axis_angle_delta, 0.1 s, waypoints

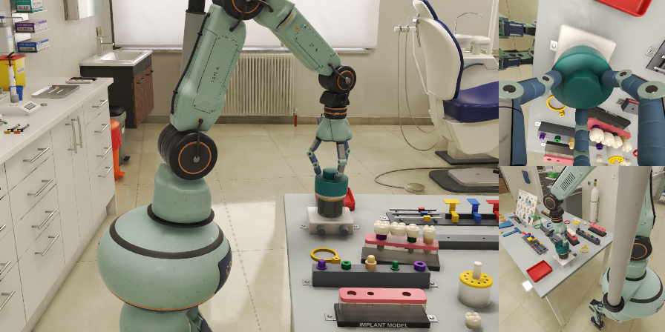R 330 191 1026, -1 0 -100, 99 -14 -1, 56, tips 0 -36 147, 31 18 146, -31 18 146. Base. Camera 271 -1322 1540, -10 94 -32, 99 11 0

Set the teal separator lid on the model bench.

position: 0.0 0.0 0.0; rotation: 0.03 -0.06 -1.00 0.9; gripper: 3.6; thumb: 0.0 1.0 0.0; index: -0.8 -0.5 0.0; middle: 0.9 -0.5 0.0
base: 0.0 -0.1 0.0
